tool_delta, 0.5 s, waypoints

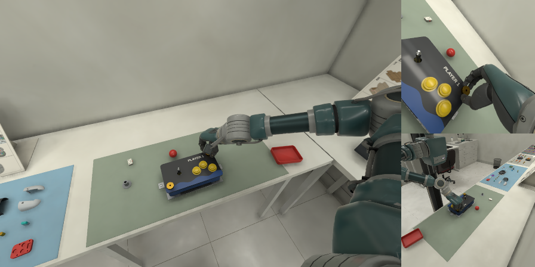R 31 541 420, 1 100 0, -65 0 76, 18, tips 15 30 124, 24 63 125, 6 63 125, -10 43 56, -22 42 51. Base. Head -20 46. Camera 606, 0 72 70, 100 0 0

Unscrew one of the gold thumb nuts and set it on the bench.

R500500501501500581509t500496500i500505500m500505500r500499500l501499501 B500500500
